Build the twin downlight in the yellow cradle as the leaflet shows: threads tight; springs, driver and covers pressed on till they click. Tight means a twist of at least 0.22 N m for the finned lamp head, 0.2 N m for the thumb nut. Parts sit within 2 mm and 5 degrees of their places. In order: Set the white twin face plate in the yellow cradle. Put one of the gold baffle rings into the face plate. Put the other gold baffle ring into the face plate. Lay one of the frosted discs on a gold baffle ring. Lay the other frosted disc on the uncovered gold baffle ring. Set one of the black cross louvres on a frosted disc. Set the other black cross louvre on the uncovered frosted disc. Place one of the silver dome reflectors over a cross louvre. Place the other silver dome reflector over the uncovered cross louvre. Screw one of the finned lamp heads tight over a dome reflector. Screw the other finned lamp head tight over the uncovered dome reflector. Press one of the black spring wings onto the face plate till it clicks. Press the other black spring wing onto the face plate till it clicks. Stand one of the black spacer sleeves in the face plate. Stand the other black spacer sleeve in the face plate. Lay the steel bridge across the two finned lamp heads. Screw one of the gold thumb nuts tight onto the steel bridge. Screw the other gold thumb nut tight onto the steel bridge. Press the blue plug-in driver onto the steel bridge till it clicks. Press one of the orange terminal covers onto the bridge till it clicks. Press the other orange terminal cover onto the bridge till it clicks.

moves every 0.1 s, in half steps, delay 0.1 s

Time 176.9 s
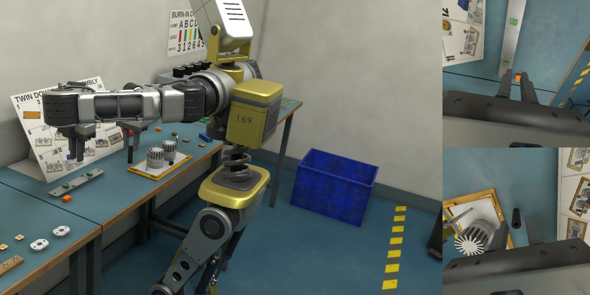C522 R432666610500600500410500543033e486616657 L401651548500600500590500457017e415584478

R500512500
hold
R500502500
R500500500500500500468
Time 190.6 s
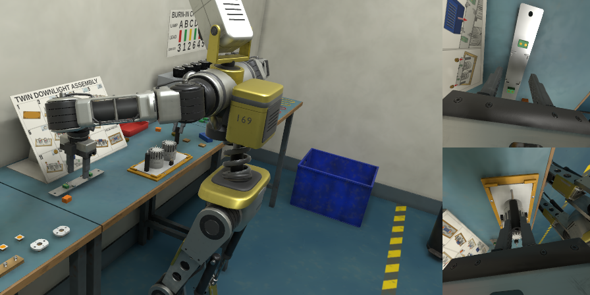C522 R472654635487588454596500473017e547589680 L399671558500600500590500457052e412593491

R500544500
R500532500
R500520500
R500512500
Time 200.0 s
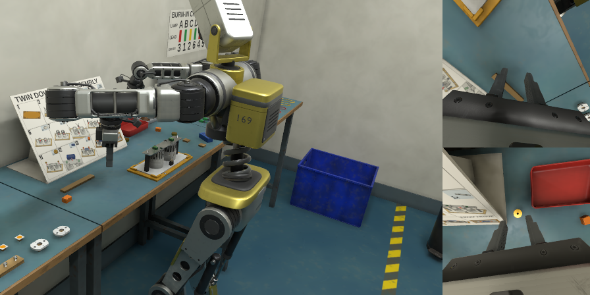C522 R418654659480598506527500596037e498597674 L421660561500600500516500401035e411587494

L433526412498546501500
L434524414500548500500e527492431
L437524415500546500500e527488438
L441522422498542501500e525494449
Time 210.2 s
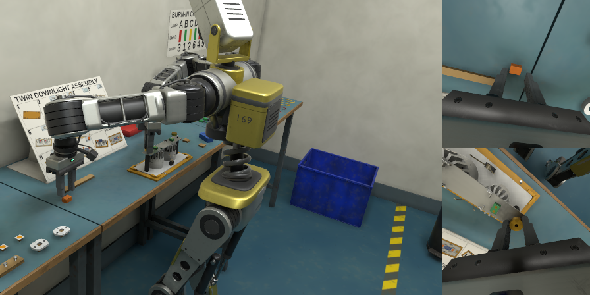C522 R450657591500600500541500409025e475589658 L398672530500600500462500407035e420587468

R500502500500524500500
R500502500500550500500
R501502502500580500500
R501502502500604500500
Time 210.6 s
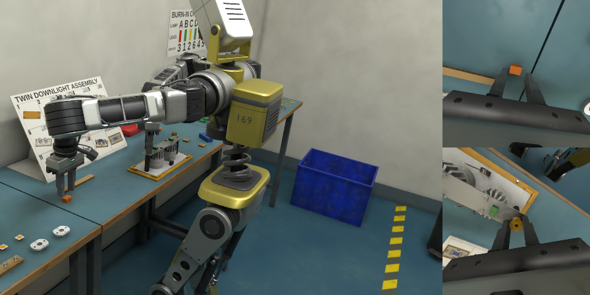C522 R450657591500600500524500403025e475590658 L398672530500600500462500407035e420587468

R501502502500614500500
R501502502500614500500
R501502502500614500500
R501502502500616500500
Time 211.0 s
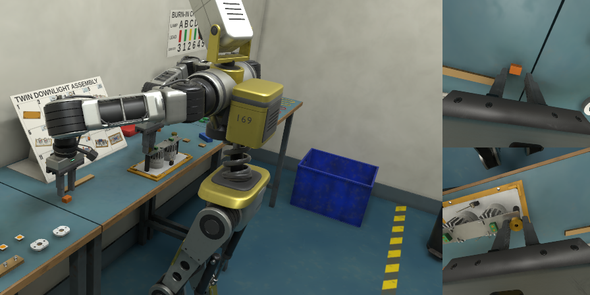C522 R450657591500600500446500416025e476594658 L398672530500600500462500407035e420587468

R501502502498616501500
R501502502498614501500e507516502
R501502502500614500500
R501502502500616500500
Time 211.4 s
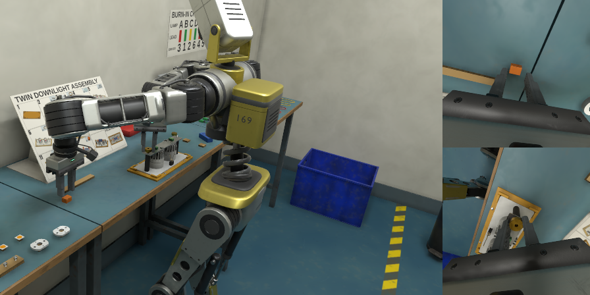C522 R450657591500600500401500487025e477598658 L398672530500600500462500407035e420587468

R501502502500616500500
R501502502500616500500
R501502502500614500500
R501502502500614500500
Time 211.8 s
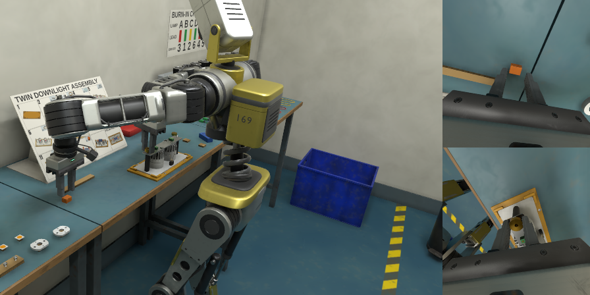C522 R450657591500600500426500567025e479603658 L398672530500600500462500407035e420587468

R501502502500616500500
R501502502500616500500
R503502501500614500500
R502502499498614501500
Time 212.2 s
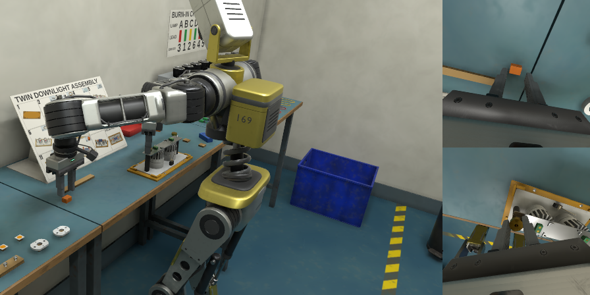C522 R450657592500600500503500600025e480608657 L398672530500600500462500407035e420587468

R500502500498616501500e509522494
R500502500500616500500e505516496
R500502500500614500500e502504499
R500502500498610501500
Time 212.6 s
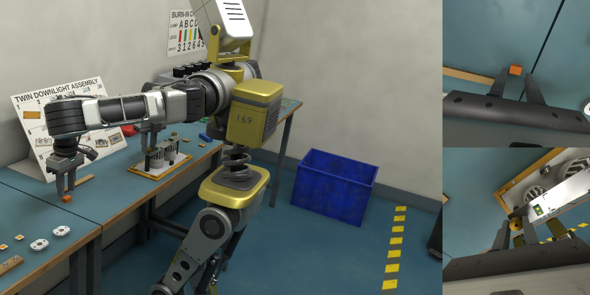C522 R450657592500600500578500562025e482613656 L398672530500600500462500407035e420587468

R500502500498592501500
R500502500500566500500
R500502500500534500500
R500502500500512500500
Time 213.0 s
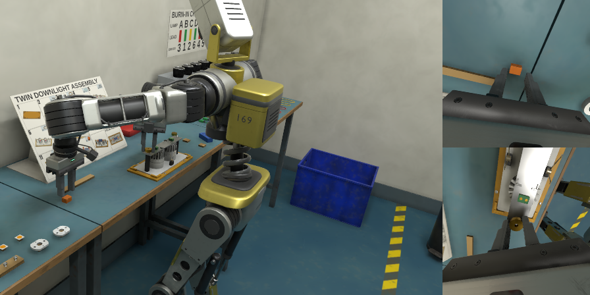C522 R451657592500600500600500499025e483615655 L398672530500600500462500407035e420587468

hold
hold
R500502500500498500515
R500502500500498500510
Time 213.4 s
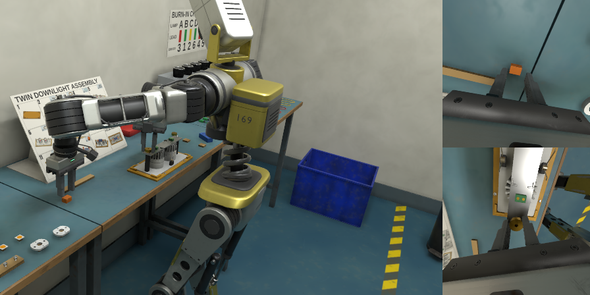C522 R451657592500600500600500493025e483616654 L398672530500600500462500407035e420587468

hold
hold
R500500500500496500500
R500500500500476500500
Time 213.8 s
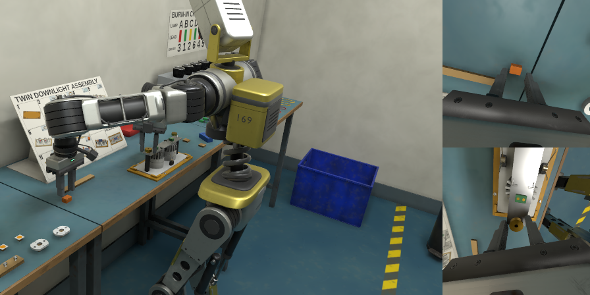C522 R451657592500600500600500494035e483616654 L398672530500600500462500407035e420587468

R500498500500450500500
R499498498500420500500
R499498498500396500500
R500500500500386500500
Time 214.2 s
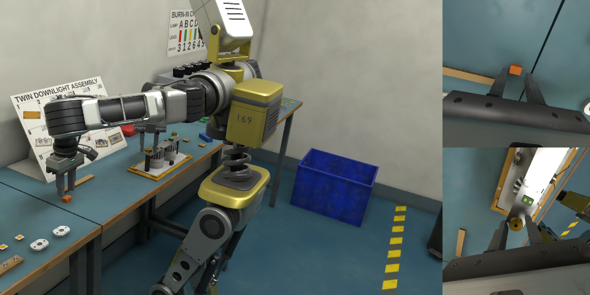C522 R451657591500600500595500530035e482613655 L398672530500600500462500407035e420587468

R501500502500384500500
R499500503500384500500
R500500500500384500500
R499500498500386500500
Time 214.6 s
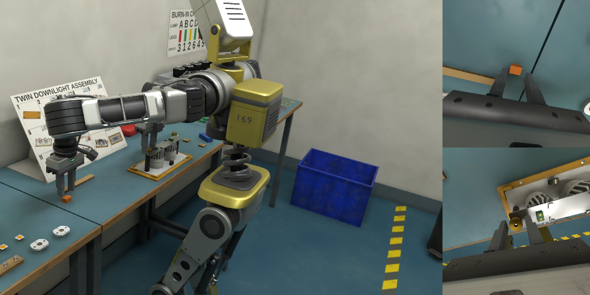C522 R451657592500600500539500592035e480607657 L398672530500600500462500407035e420587468

R500498500500384500500
R500498500500384500500
R500500500500384500500
R500500500500384500500e493474503
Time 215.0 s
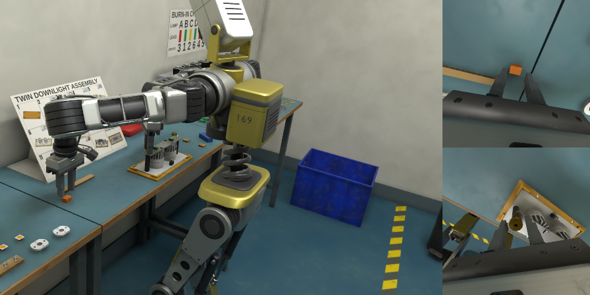C522 R450657592500600500455500589035e479602658 L398672530500600500462500407035e420587468

R500500500500384500500
R500500500500384500500
R500500500500386500500
R500500500500386500500
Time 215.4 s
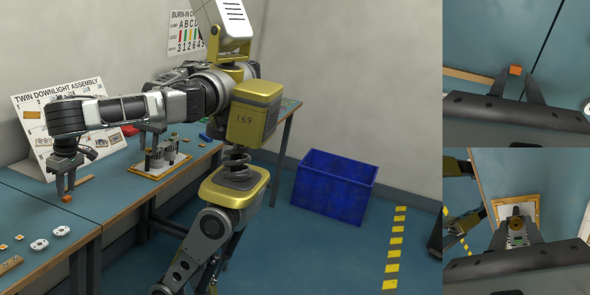C522 R450657592500600500406500533035e477597659 L398672530500600500462500407035e420587468

R500500500500384500500
R500500500500384500500
R500500500502384499500
R500500500500384500500
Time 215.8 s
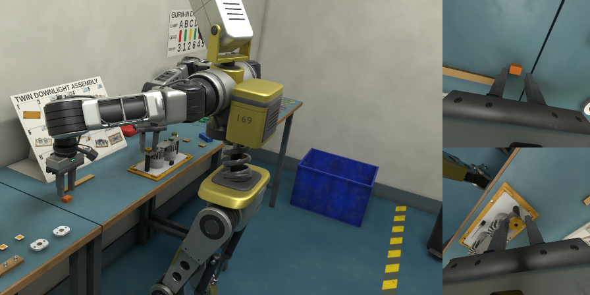C522 R450657592500600500414499449035e476593659 L398672530500600500462500407035e420587468

R500500500500384500500
R500500500500384500500
R499500498500388500500
R500500500500410500500
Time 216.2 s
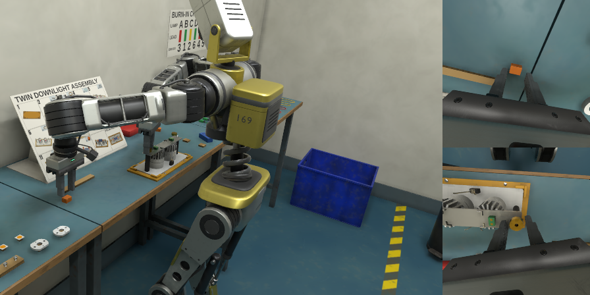C522 R450657592500600499495499400035e475590658 L398672530500600500462500407035e420587468

R500500500500434500466
R500500500500464500500
hold
hold
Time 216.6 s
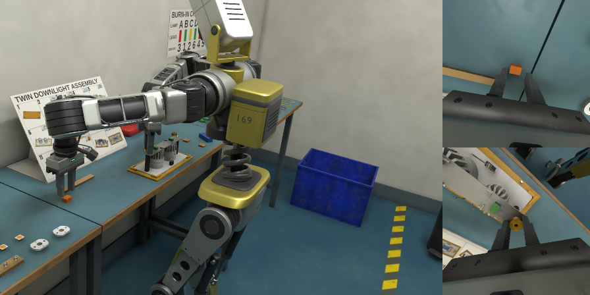C522 R450657591500600499543499410025e475588658 L398672530500600500462500407035e420587468

R500500500500504500500
R500500500500522500500e497492497
R500500500500548500500
R500500500500576500500
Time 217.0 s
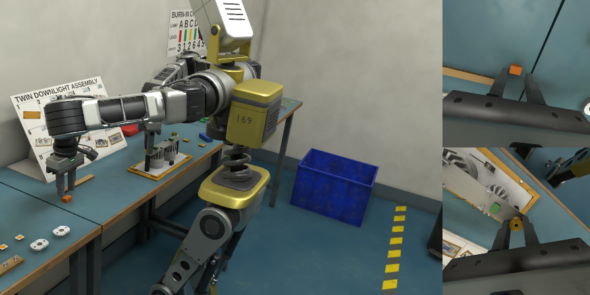C522 R450657591500600499538499408025e475587658 L398672530500600500462500407035e420587468

R500500500500598500500
R500500500500608500500
R500500500500610500500 L500500500
R500500500500608500500
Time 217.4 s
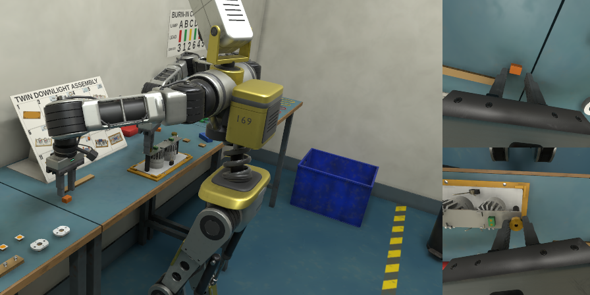C522 R450657591500600500472500404025e475590658 L398672530500600500462500407035e420587468

R500500500500608500500
R500500500500610500500
R500500500500610500500
R500500500500610500500
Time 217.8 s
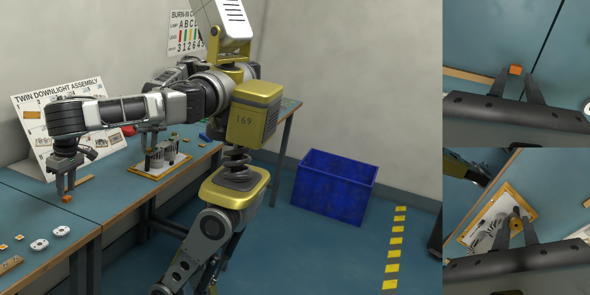C522 R450657592500600500411500455025e476593658 L398672530500600500462500407035e420587468

R500500500498610501500
R500500500498610501500
R500500500500608500500
R500500500500608500500
